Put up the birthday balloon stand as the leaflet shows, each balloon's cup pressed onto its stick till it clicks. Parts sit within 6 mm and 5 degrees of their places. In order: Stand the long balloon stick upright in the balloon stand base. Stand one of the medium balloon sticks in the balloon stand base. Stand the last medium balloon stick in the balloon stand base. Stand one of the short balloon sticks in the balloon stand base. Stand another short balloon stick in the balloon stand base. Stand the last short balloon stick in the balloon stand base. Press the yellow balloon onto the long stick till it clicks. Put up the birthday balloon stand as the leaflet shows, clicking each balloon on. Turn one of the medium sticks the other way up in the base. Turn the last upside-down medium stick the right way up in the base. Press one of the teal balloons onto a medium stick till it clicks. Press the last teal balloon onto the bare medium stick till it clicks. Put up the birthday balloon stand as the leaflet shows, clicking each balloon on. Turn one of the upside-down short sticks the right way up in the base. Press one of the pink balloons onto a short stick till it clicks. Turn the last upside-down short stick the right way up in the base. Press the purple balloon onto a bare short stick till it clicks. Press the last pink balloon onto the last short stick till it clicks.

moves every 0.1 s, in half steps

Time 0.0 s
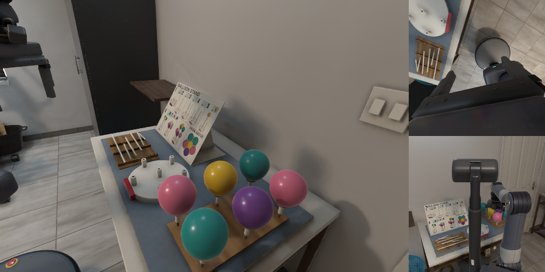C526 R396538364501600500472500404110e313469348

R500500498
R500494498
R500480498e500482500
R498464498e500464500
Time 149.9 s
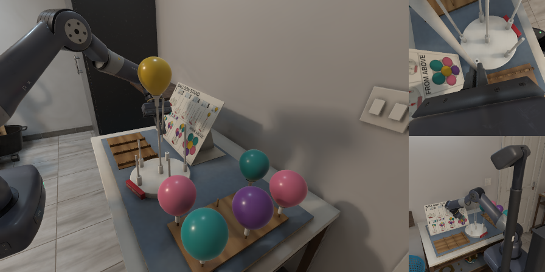C526 R461588432529582450414499448006e407498397

R527500468474502483500
R523512469484502489500
R517516474491500494500
R510516480
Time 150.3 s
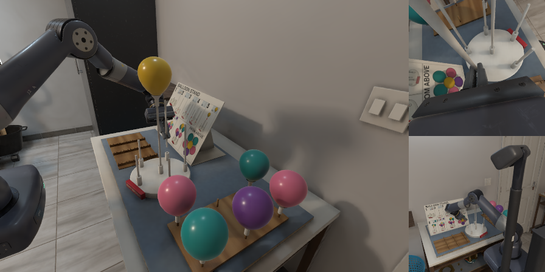C526 R466590426536571439414500449006e409503399

hold
R501504494
hold
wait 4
R497500496
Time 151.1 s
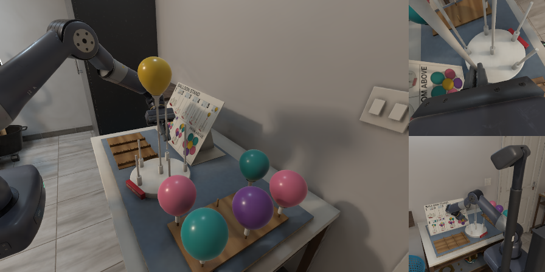C526 R467592425536571439414500449006e409503399

R497504496502500500500
R497508496
R497510496
R497510496502500500500
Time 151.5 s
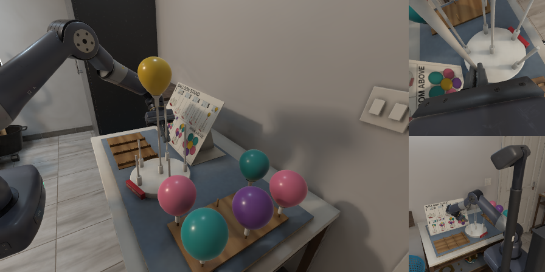C526 R466593425536571440414500449006e409504400

R497508496
R499508496
R501506494
R501502494
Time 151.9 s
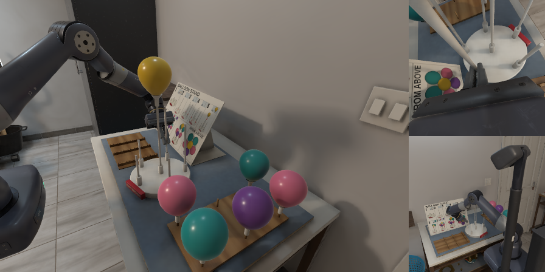C526 R466595424536572440414501449006e410504400

R500500492
R500502492
R501504496
R500506498
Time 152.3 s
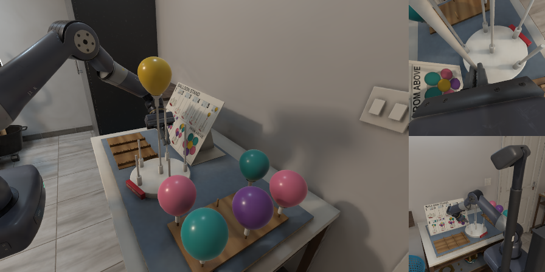C526 R466596424536572440414501449006e410504400

R500508498
R500508498
R500508498
R499508496
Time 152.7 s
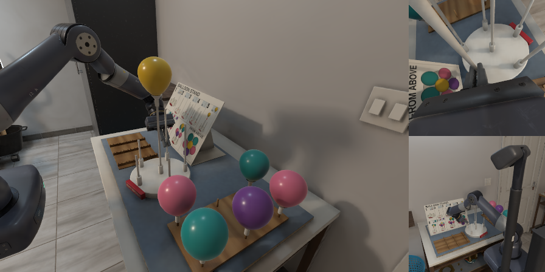C526 R466598424536572440414501449006e410506400

R497510496
R497510496
R500510498
R499510496
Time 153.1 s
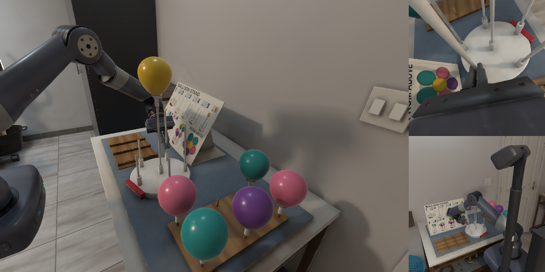C526 R466601424536572440414501449006e410507401

R499510496
R499510496
R499510496
R499510496
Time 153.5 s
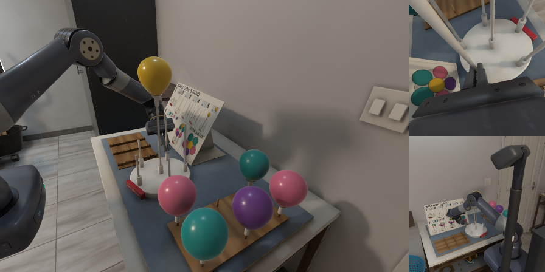C526 R466603424536572440414501449006e411508402

R499506496
hold
hold
R499498496500500500520
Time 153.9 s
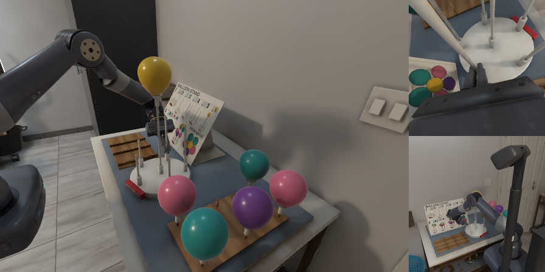C526 R466604424536572440414501449006e411509402

hold
R500498498
hold
R496494503
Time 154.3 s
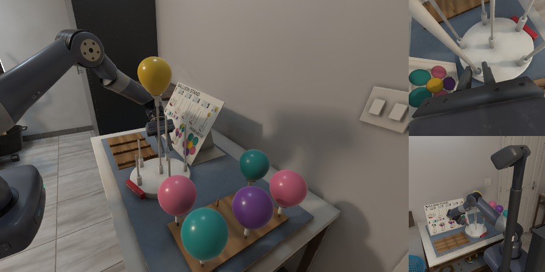C526 R466604424536571440414501449026e411509402

R490480512
R486464525
R486448535
R493436538500500498500
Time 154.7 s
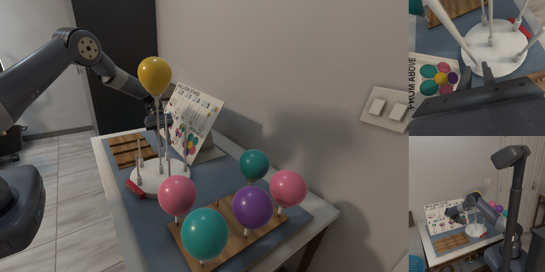C526 R464598429536572440414501449026e409508403

R512426532499498496500
R537418522499498494500
R558410505497498494500
R565408490495498493500
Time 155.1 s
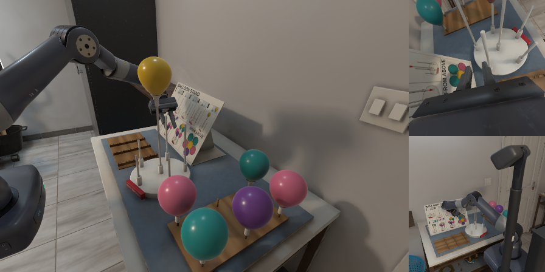C526 R471580434539569440415503448026e409506402

R555412467491500494500
R539420450489502494500
R517440440487502496500
R503460438489502498500
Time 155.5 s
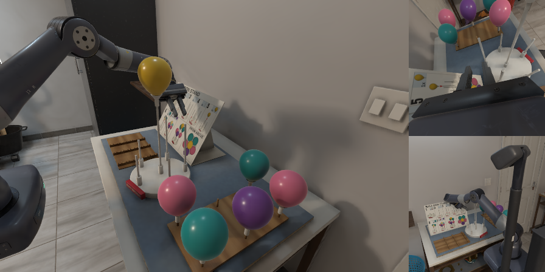C526 R480564426541563435414502448026e411501396

R498482445492502500500
R500498455
R504508467498502500500
R506510477
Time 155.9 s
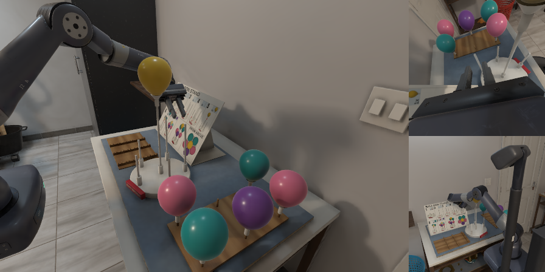C526 R480563416541561432414500449026e411495392

hold
R501500496
hold
hold
hold
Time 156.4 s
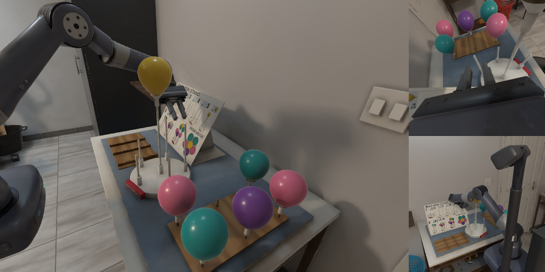C526 R481564415540560431414500449026e412495392

R507510484500500500496
R517524472
R524532465
R524532465500498502500
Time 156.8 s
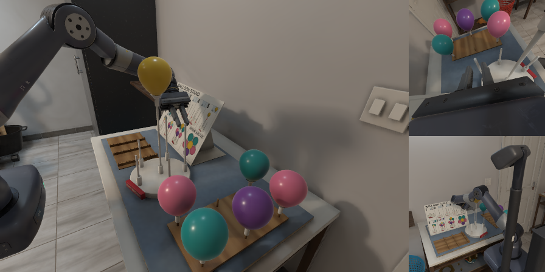C526 R484568411540560431414500449022e414496390

R518526468
R512518475
R505510485
hold
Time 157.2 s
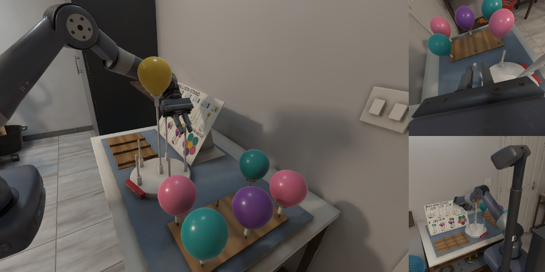C526 R487573406540561431414499449022e416496389

hold
R500498498500500500478
hold
hold
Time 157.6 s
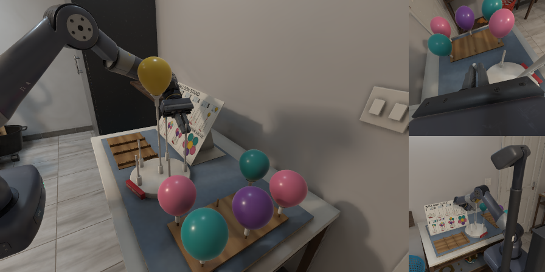C526 R487573406540561431414499449007e416496389

R497498496
hold
hold
hold
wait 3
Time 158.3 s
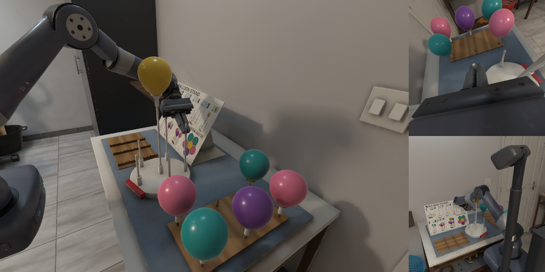C526 R487573406541560431414500449006e416496389

R500480498
R499460496
R498448498
R494446501
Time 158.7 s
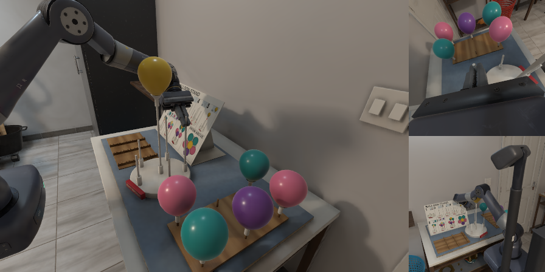C526 R487564406540561431414499449006e415493387

R481464510502500502500
R464482515505502505500
R443504519510502512500
R418518520520502519500
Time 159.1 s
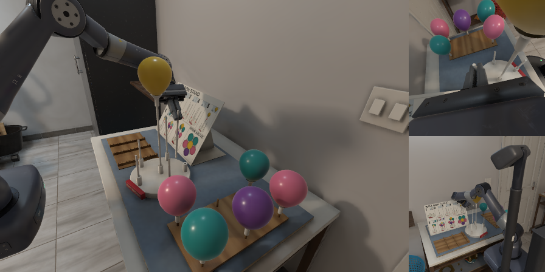C526 R477562410536567435414497449006e411490386

R397526516533502526500
R385534516545500534500
R388548521552498539500
R397562528557496540500
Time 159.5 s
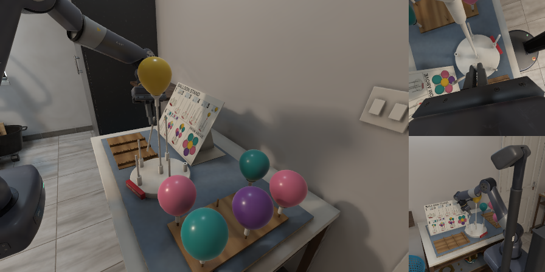C526 R454571415517591461416493446006e402478378

R402572533558496540500
R403574535560498537500
R407572534560500535500
R407572534562500535500
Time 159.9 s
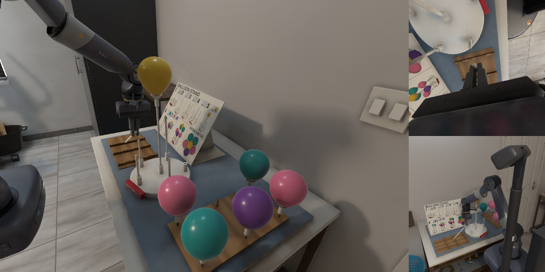C526 R433587423491600504419495442006e399473371

R418568530557502532500
R426566526553506531500
R439566520550508527500
R454572513546508526500
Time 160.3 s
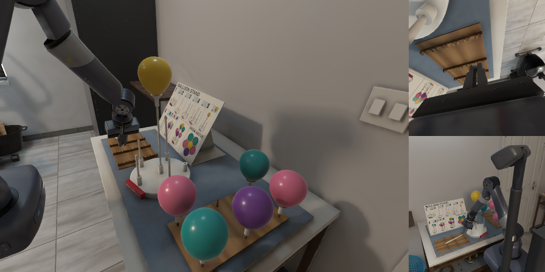C526 R418602428472587540417499444006e405476372

R474572505532508516500
R490568502518506509500
R498552498
R502538498
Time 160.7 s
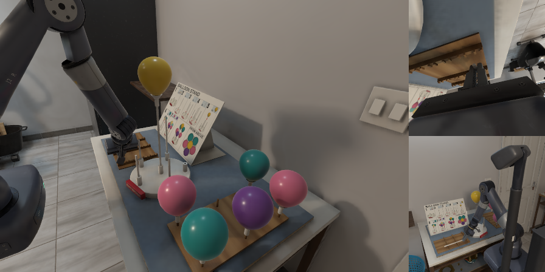C526 R416615429468580550415500447006e415487379

R500522498502500500500
hold
hold
hold
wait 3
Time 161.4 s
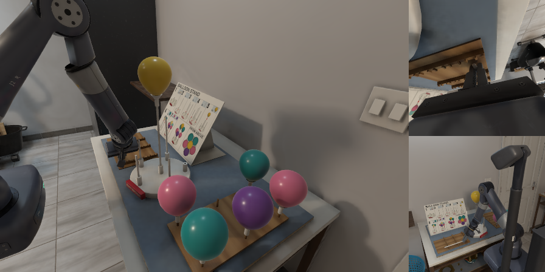C526 R416617429468580551416500447006e417489381

R500498498500500500520
hold
hold
hold
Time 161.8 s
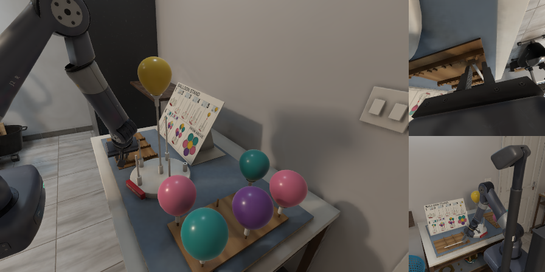C526 R416617429468580551415500447026e417489381

hold
hold
R500494500
R497476505
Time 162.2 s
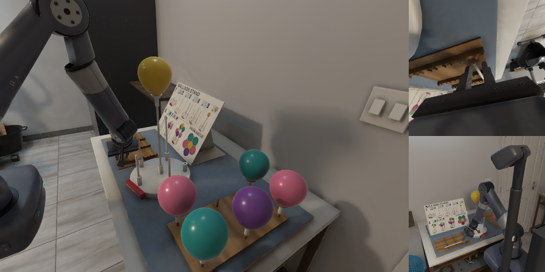C526 R416616429468580551415500447026e417489380

R492458510500496500500
R486450513502486500500
R484452513504476497500
R484466511504464497500
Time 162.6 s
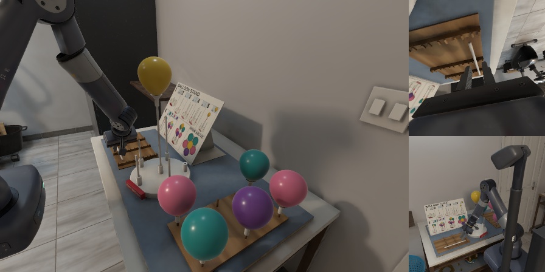C526 R413606432463580547423502436026e411483378

R485478509504454497500
R485486505504446497500
R482488503504438497500
R482492503504436497500
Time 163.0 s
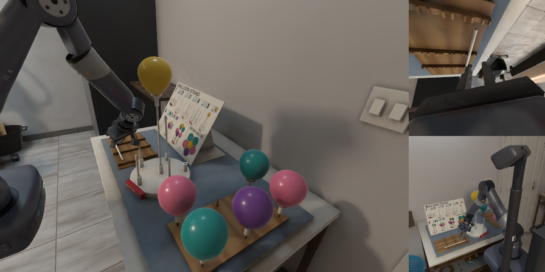C526 R410603434448580530456505410026e411485380

R484494503502436498500
R486494501502436498500
R488496500502438498500
R488498500500436498500
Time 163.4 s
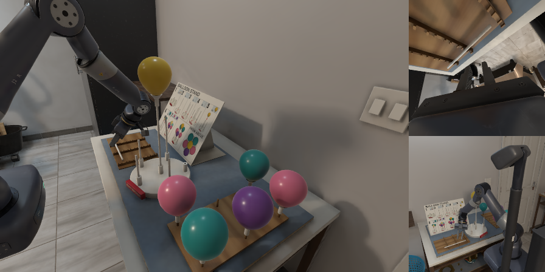C526 R407603434441581504502506400026e410489387

R490498500499436496500
R492498501499436496500
R492498501500436498500
R494498501498436498500
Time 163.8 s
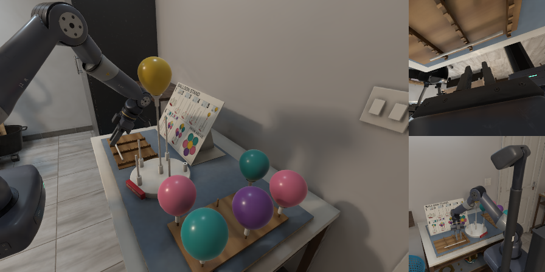C526 R405603435448582476549505413026e406495395

R496498501498436498500
R496498503495438497500
R497496505495438497500
R499496506496436499500
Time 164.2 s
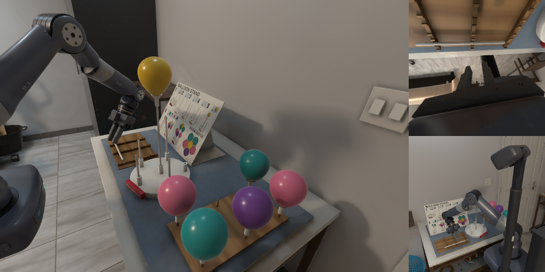C526 R404602436465582455580501440026e399500402

R501496508494436499500
R501498508493436497500
R500498510491438498500
R502498512492436500500
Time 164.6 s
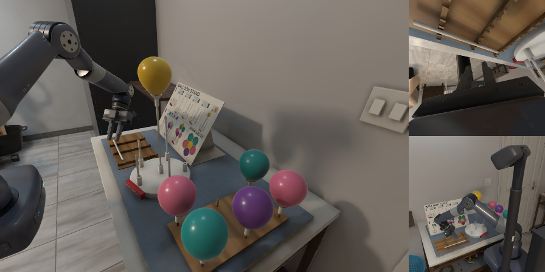C526 R405602439495579439599498489026e391505408

R503498514490438500500
R503498514489440498500
R505498513489444498500
R504500511492452500500
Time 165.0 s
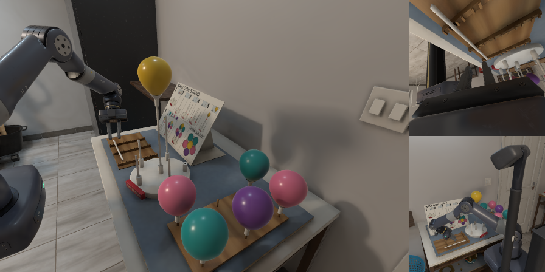C526 R405602442520574436596498528026e382508412

R505504507494460499500
R505506503494470499500
R506510499496478499500
R507516493498486500500
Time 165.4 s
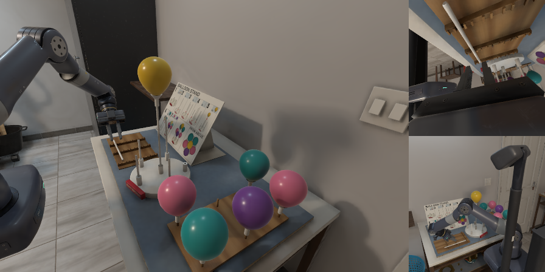C526 R407604443537571440585500552026e378509413

R506516489498494500500
hold
hold
R502498498502500500500
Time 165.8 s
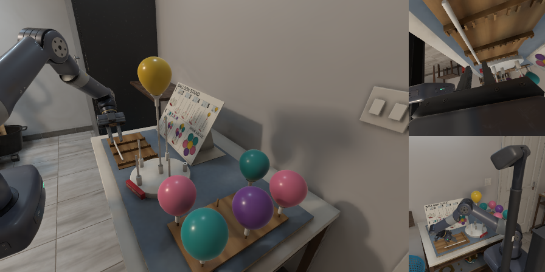C526 R407606442538571440585500553026e378509413

hold
R500498498
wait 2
R506510489500500500494
R512522477
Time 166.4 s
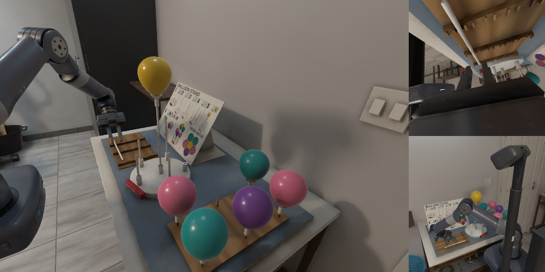C526 R408607442538571440585500553022e378509413

R516530466
R518534464502500500500
R516532468
R513528473
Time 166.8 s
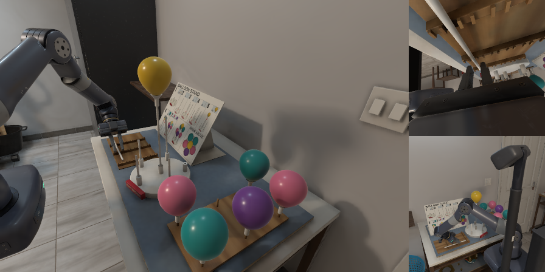C526 R411613436538571441585500553020e381510413

R512522477
R509512484
R505506493
hold
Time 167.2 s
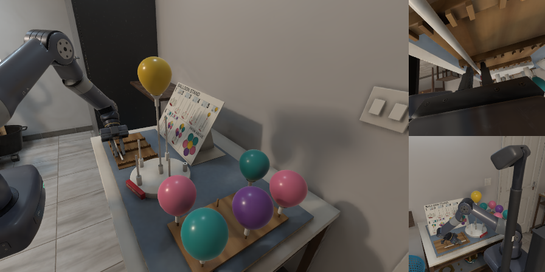C526 R413617432538571441585500553020e382510413

hold
R499498496500500500481
hold
R500498498
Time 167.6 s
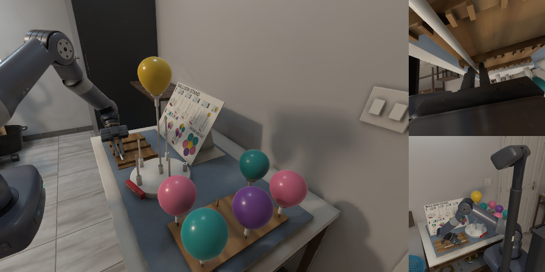C526 R413617432538571441585500553008e382510413

hold
hold
hold
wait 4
R500482498
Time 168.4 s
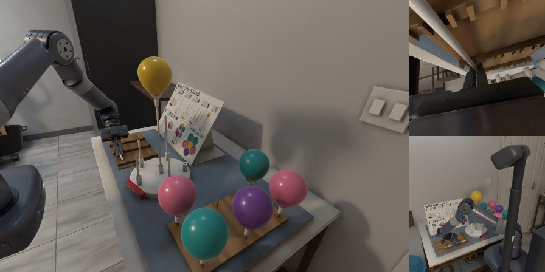C526 R413617432538571441585500553006e382510413

R501462496502500502500
R506446491507500507500
R515440481514498512500
R526440465526496521500
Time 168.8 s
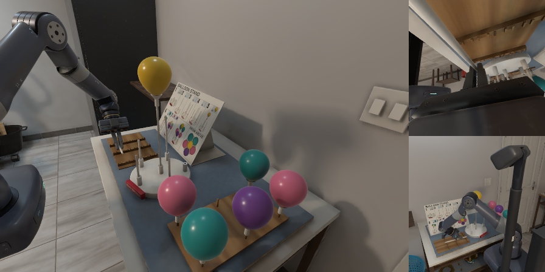C526 R416606430534578447584501554006e384500407

R533444451538496529500
R541444439547494534500
R544444433553494535500
R548444430557494532500
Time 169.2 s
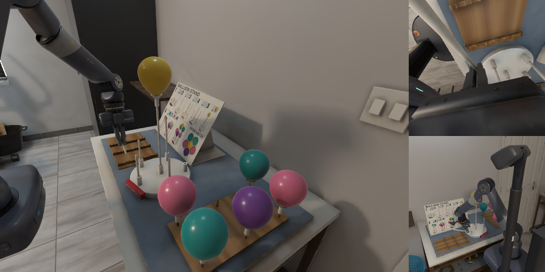C526 R425594417513597481581501558006e391476381

R548448430558494526500
R554448429559496519500
R558450432556498514500
R571456436555498510500
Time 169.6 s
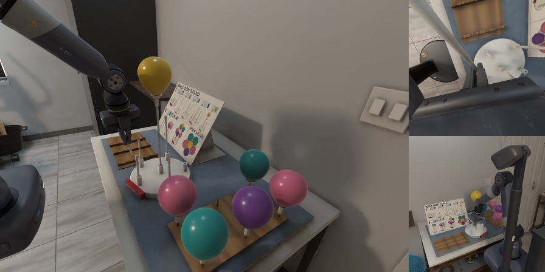C526 R437583402500597523581486558006e393464354

R584462439550498507500
R596476449542496508500
R604490460535494512500
R610506477526492517500
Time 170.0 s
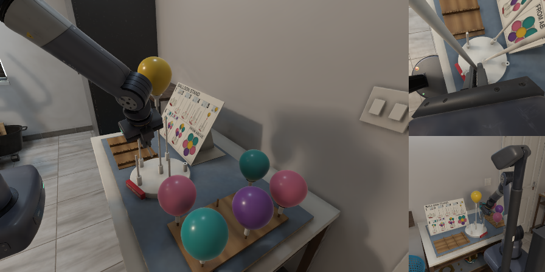C526 R458579391491586550581476554006e404467344

R611514495520490521500
R605520517515494526500
R594524533510500529500
R578526544506504529500
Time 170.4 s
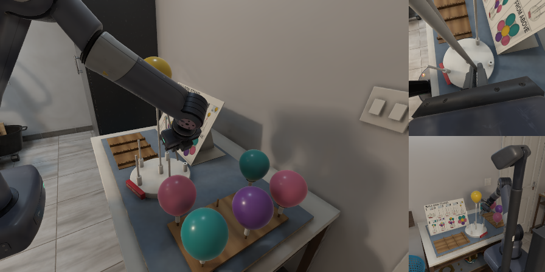C526 R480584396473577558583488555006e429483346

R558524548505508528500
R537524546504508524500
R517524537503506516500
R503522528501504508500
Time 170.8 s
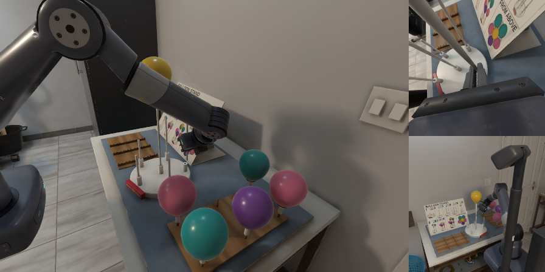C526 R487589405464571561586500551006e441497351

R495518517
R495510507
hold
R498500500500500500500
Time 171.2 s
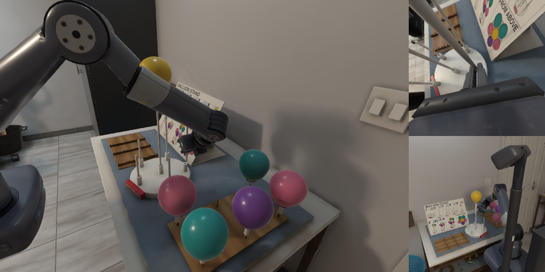C526 R487592407464571561586500551006e442499352

hold
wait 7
R496500501
R494504501
R494506501
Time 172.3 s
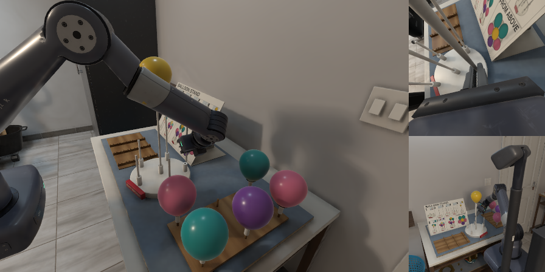C526 R486592407464571561586500551006e442499353

R492508501
R493508503
R494508503
R498506502
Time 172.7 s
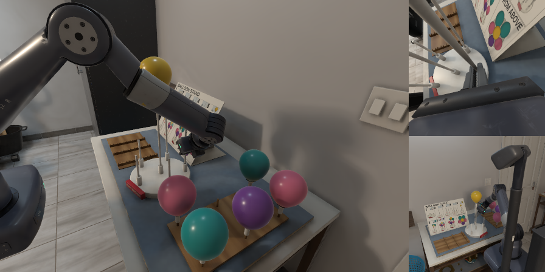C526 R485594408464571561586500551006e443500353

R498504502
R496502503
R496502501
R496502501
